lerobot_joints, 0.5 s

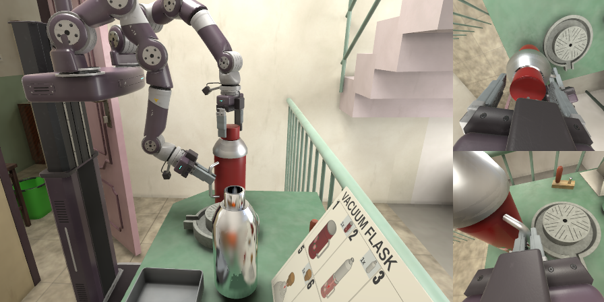R joints -14 58 83 51 14 -68 4, 421 -149 137, 83 -2 -56, -3 -100 -1, 12. L joints -32 66 1 73 0 41 0, 489 -78 285, -1 0 -100, -53 -85 0, 90. Torso joints 934. Base. Camera 520 -1014 539, -5 94 -33, 100 4 -2
{"right_j1.pos": -14.4, "right_j2.pos": 58.1, "right_j3.pos": 83.3, "right_j4.pos": 51.3, "right_j5.pos": 14.0, "right_j6.pos": -68.0, "right_j7.pos": 4.2, "right_grip.pos": 12, "left_j1.pos": -31.8, "left_j2.pos": 65.7, "left_j3.pos": 0.9, "left_j4.pos": 73.2, "left_j5.pos": 0.2, "left_j6.pos": 40.8, "left_j7.pos": -0.3, "left_grip.pos": 96, "t1.pos": 933.9, "forward.pos": 0.0, "left.pos": 0.0, "turn_left.pos": 0.0}

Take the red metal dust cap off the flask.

{"right_j1.pos": -14.3, "right_j2.pos": 58.0, "right_j3.pos": 83.0, "right_j4.pos": 51.5, "right_j5.pos": 13.7, "right_j6.pos": -67.0, "right_j7.pos": 4.1, "right_grip.pos": 0, "left_j1.pos": -31.8, "left_j2.pos": 65.7, "left_j3.pos": 0.9, "left_j4.pos": 73.2, "left_j5.pos": 0.2, "left_j6.pos": 40.8, "left_j7.pos": -0.3, "left_grip.pos": 53, "t1.pos": 933.8, "forward.pos": 0.0, "left.pos": 0.0, "turn_left.pos": 0.0}
